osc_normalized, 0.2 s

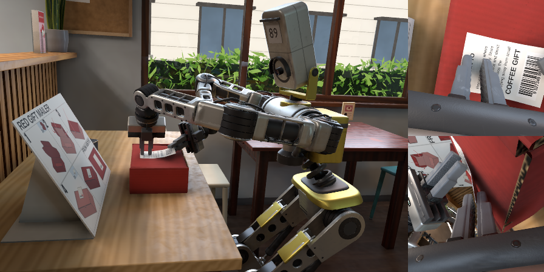R 457 3 98, 73 63 -26, -34 0 -94, 5. L 545 25 95, 0 -43 -90, -100 1 0, 13. Base. Camera 565 1104 424, -18 -95 -25, -98 17 5

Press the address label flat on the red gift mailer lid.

[0.002, -0.001, 0.012, 0.000, 0.000, 0.000, 0.78, 0.002, -0.001, -0.001, 0.000, 0.000, 0.000, 0.77, 0.000, 0.000, 0.000]
